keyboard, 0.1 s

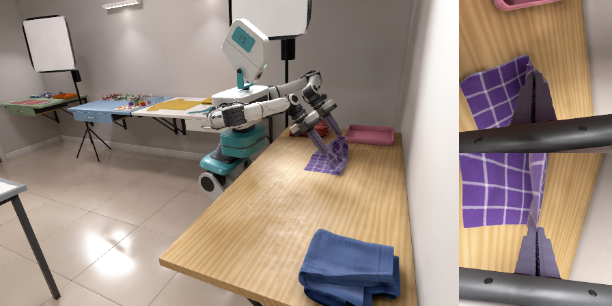R 374 489 1137, 53 80 -29, 70 -60 -39, 2. L 516 495 1361, 51 80 -32, 65 -60 -46, 2. Base. Camera 1369, -3 38 92, 100 8 0

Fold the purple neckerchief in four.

R> a6 f7 w4 x1 L> a6 f7 w3
